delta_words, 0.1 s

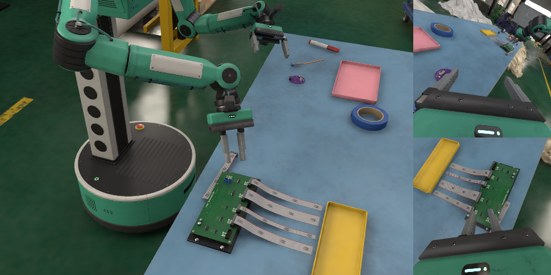R 74 745 866, 14 81 -57, -97 1 -23, 29. L 236 740 1444, 10 32 -94, -95 -25 -19, 110. Camera 841, 0 62 79, 100 0 0

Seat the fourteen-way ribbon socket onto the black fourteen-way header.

R right 2 down 1 away 27 tipaway 1 cw 10 open 5 L right 0 tipaway 0
